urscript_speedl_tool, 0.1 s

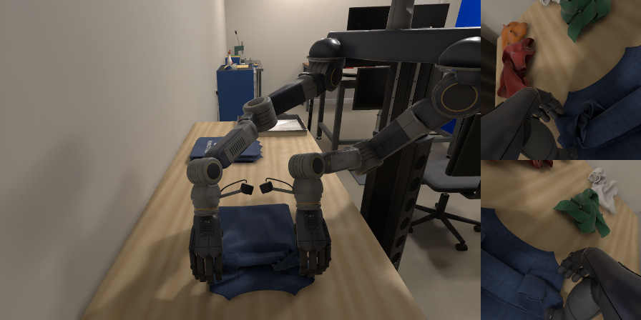R -79 527 525, -1 98 17, 5 17 -98, 57, tips 15 11 124, 21 83 125, 4 82 126, -13 83 122, -28 85 109. L 138 527 535, -1 98 17, -3 -18 98, 56, tips 15 -11 124, 21 -82 125, 4 -82 126, -13 -83 122, -28 -84 109. Base. Camera 570, -1 42 91, 100 3 0

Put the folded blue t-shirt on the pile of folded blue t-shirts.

speedl(in_tool([0.000, 0.033, -0.019, -0.09, 0.01, 0.03]), a=5) # right
rq_move(104) # right
set_thumb([0.000, 0.000, 0.000]) # right
set_index([0.000, 0.000, 0.000]) # right
set_middle([0.000, 0.000, 0.000]) # right
set_ring([0.000, 0.000, 0.000]) # right
set_little([0.000, 0.000, 0.000]) # right
speedl(in_tool([-0.003, -0.039, -0.020, 0.22, -0.05, -0.03]), a=5) # left
rq_move(106) # left
set_thumb([0.000, 0.000, 0.000]) # left
set_index([0.000, 0.000, 0.000]) # left
set_middle([0.000, 0.000, 0.000]) # left
set_ring([0.000, 0.000, 0.000]) # left
set_little([0.000, 0.000, 0.000]) # left
set_base([0.000, 0.000, 0.00])
